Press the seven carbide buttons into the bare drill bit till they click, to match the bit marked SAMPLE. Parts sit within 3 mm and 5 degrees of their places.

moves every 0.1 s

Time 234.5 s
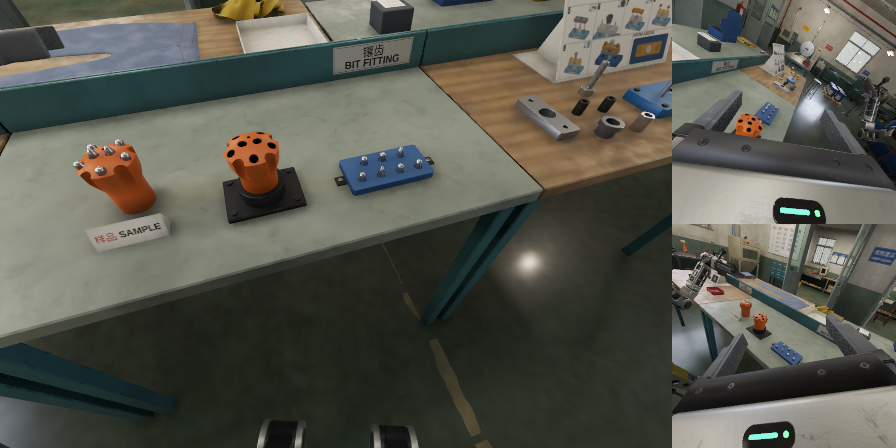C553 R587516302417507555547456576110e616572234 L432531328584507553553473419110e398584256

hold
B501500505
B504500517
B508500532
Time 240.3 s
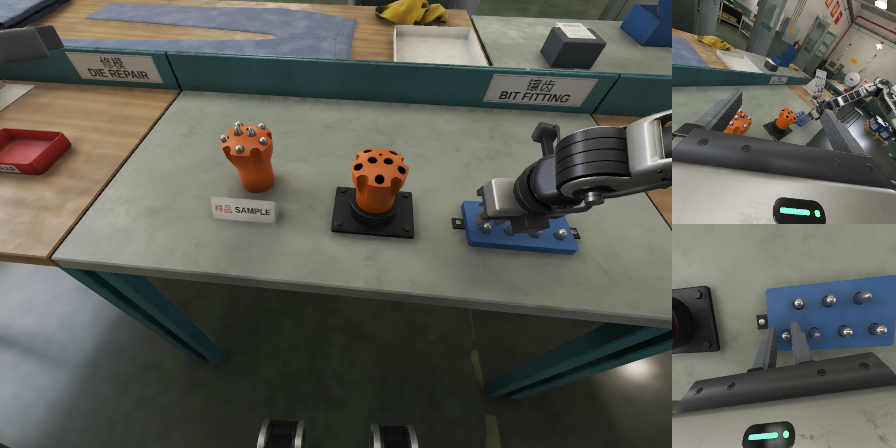C553 R565605332499592539600501502020e609506278 L432531328584507553553473419110e398584256

hold
R500501500
hold
hold
R501501500
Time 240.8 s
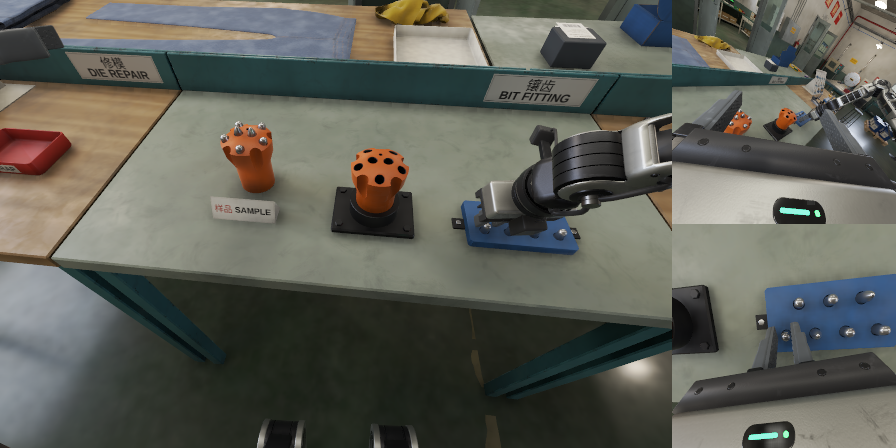C553 R565605332499592539600501503020e609507278 L432531328584507553553473419110e398584256

hold
R501501500
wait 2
R500500500500500499491
hold
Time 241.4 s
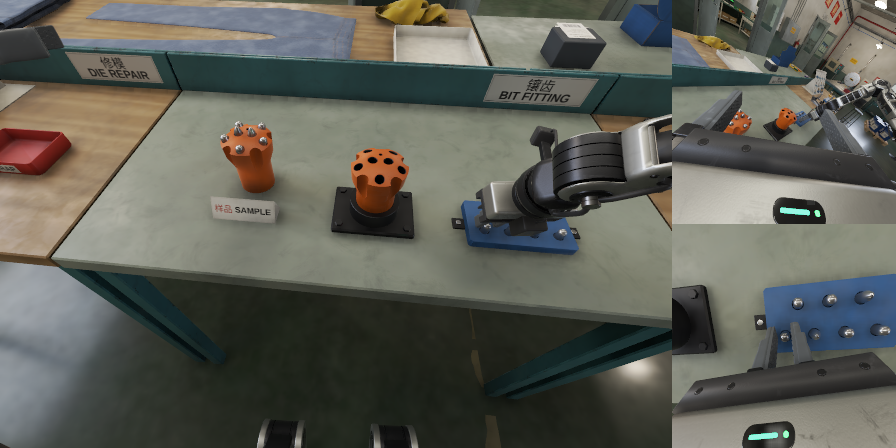C553 R565606332499592539600500502018e609507278 L432531328584507553553473419110e398584256

R500500500500500500500
hold
R500499500
R500493500500500500497
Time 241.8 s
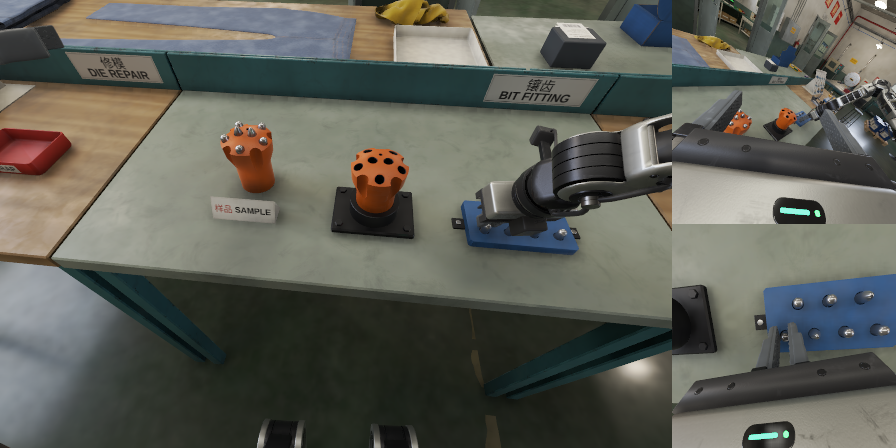C553 R565606332499592539600500502013e609507278 L432531328584507553553473419110e398584256

R499484500
R495473501501500503500
R489466502503499506500
R479463504504498509500
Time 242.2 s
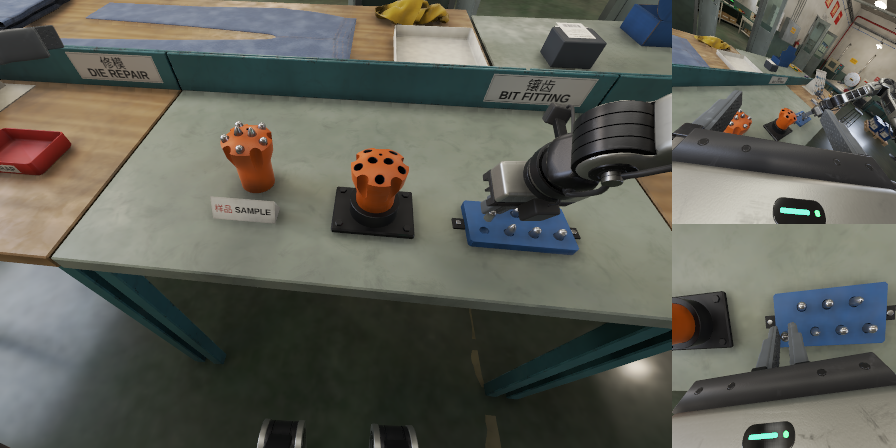C553 R563595332495591541600504503013e611502273 L432531328584507553553473419110e398584256

R470463506505498511500
R463465508507497513500
R458469509507497514500
R457474510507497514500
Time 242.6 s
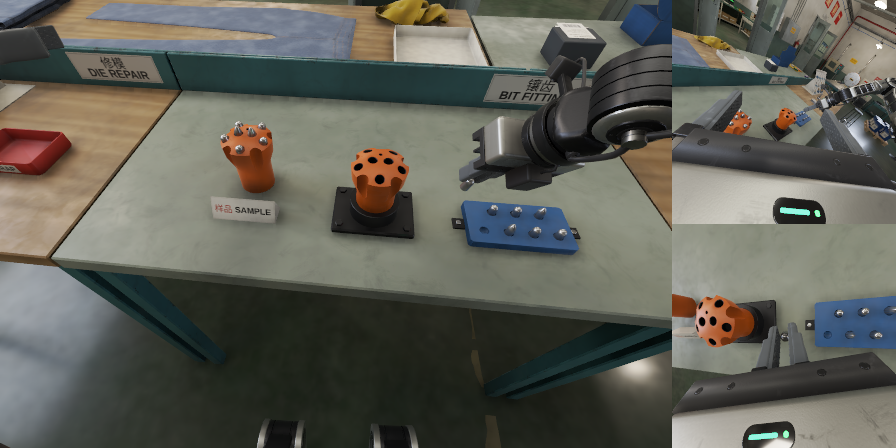C553 R547580335477584549597522508013e611499270 L432531328584507553553473419110e398584256

R456479510506497513500
R461486509505498510500
R468493508504499506500
R479502505502499503500
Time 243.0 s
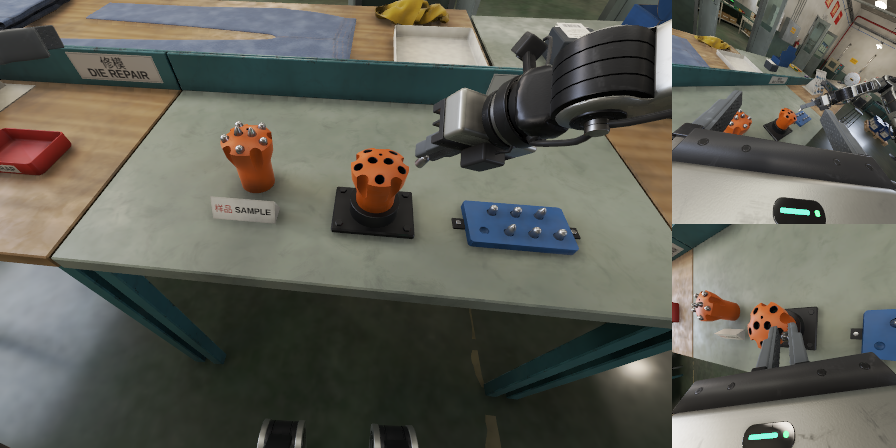C553 R530573339463576554593535513013e606500277 L432531328584507553553473419110e398584256

R489507503
R496506501500500501500
hold
hold
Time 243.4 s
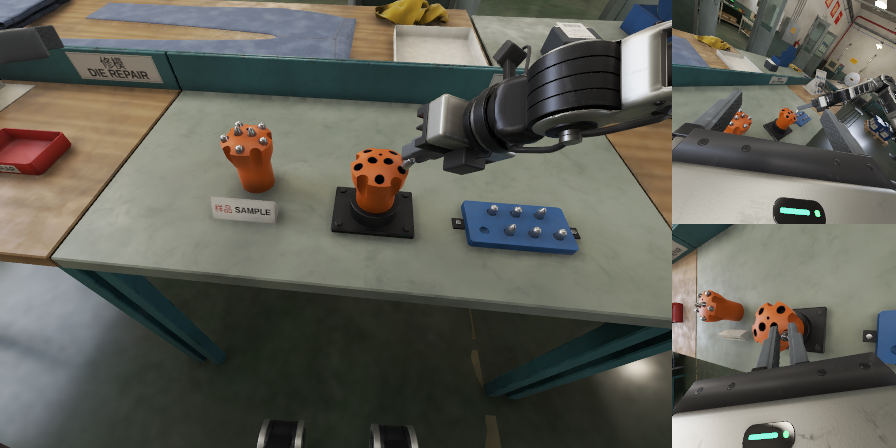C553 R527575340462575554592537514013e605502280 L432531328584507553553473419110e398584256

hold
hold
R500503501500500500494
R499506501500500500494
R497507501500500500494
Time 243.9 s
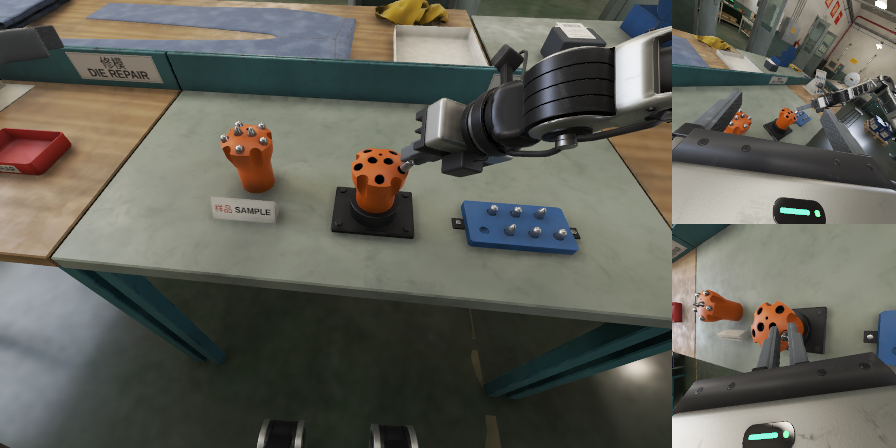C553 R527577340462575554592537514012e605502280 L432531328584507553553473419110e398584256

R497507501
R497508501
R496509501
R496509502
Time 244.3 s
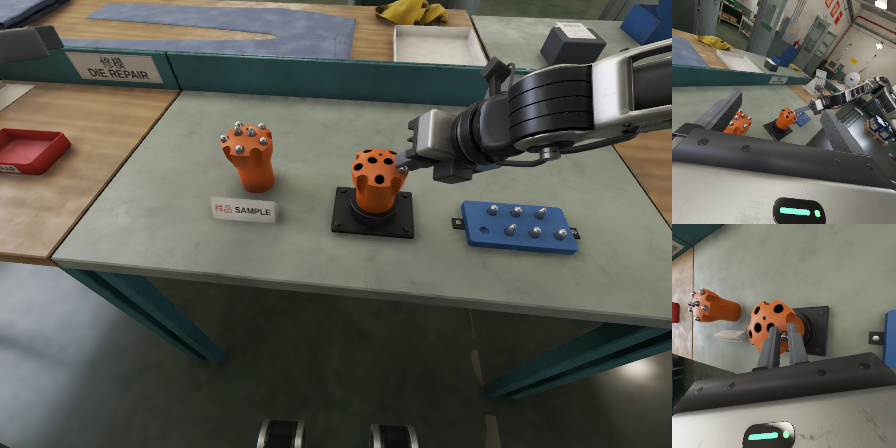C553 R525580341462575555592537514012e604505283 L432531328584507553553473419110e398584256

R496509501
R497509501
R498507501
R501501499
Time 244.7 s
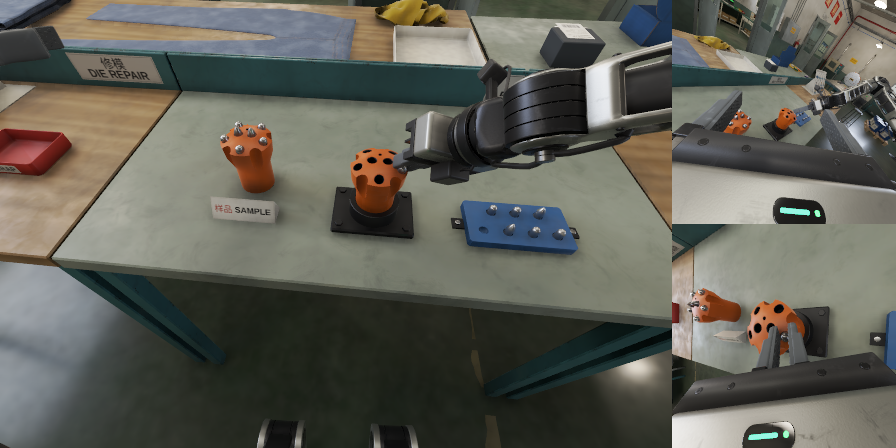C552 R525581341462574555592537514013e603506284 L432531328584507553553473419110e398584257

R503495498
R503494498
hold
R503494498 L501499499
hold
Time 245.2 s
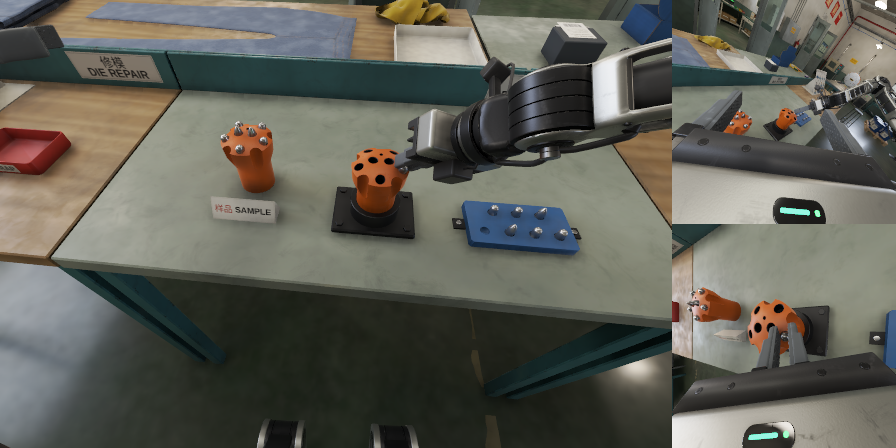C553 R526580341462575554592537514013e604505282 L432531328584507553553473420110e398584256

hold
R502495499
hold
R503495499501500500510
R503495499501500500507 L500500499
hold
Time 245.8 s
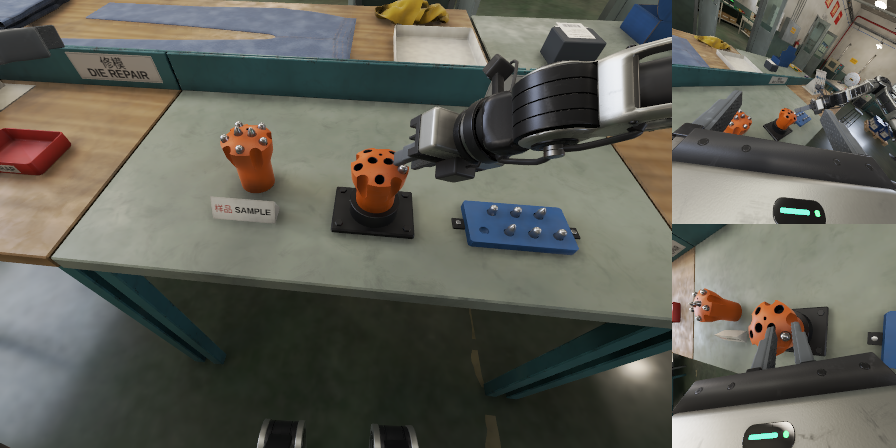C553 R526579341462575555592537514019e604505282 L432531328584507553553473419110e398584257

hold
R500499500
R504492498
R510485496499501499500
